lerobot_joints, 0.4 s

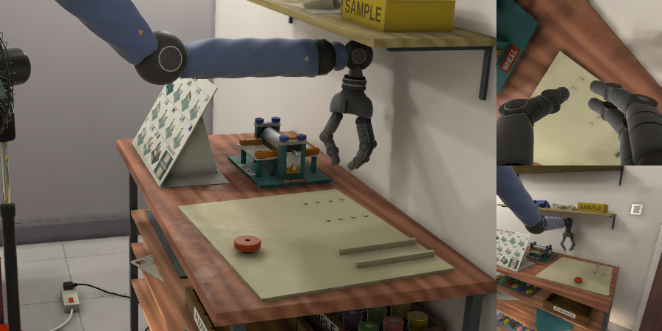R joints 37 24 17 50 32 -99 32, 796 -772 871, -11 0 -99, -5 -100 1, 30, tips 0 -27 176, 15 26 178, -15 26 178. Torso joints 930. Base. Camera -1007 -1558 1464, 82 49 -30, 52 -85 4
{"j1.pos": 36.7, "j2.pos": 24.5, "j3.pos": 17.4, "j4.pos": 49.9, "j5.pos": 32.0, "j6.pos": -98.7, "j7.pos": 31.8, "grip.pos": 20, "thumb_x.pos": 0.0, "thumb_y.pos": -26.9, "thumb_z.pos": 176.5, "index_x.pos": 15.2, "index_y.pos": 25.6, "index_z.pos": 177.9, "middle_x.pos": -15.2, "middle_y.pos": 25.6, "middle_z.pos": 178.2, "t1.pos": 930.3, "forward.pos": 0.0, "left.pos": 0.0, "turn_left.pos": 0.0}

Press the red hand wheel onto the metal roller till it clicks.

{"j1.pos": 25.7, "j2.pos": 26.4, "j3.pos": 21.4, "j4.pos": 62.6, "j5.pos": 26.3, "j6.pos": -104.1, "j7.pos": 20.5, "grip.pos": 27, "thumb_x.pos": 0.0, "thumb_y.pos": -33.2, "thumb_z.pos": 176.5, "index_x.pos": 15.2, "index_y.pos": 31.8, "index_z.pos": 177.9, "middle_x.pos": -15.2, "middle_y.pos": 31.9, "middle_z.pos": 178.2, "t1.pos": 930.3, "forward.pos": 0.0, "left.pos": 0.0, "turn_left.pos": 0.0}
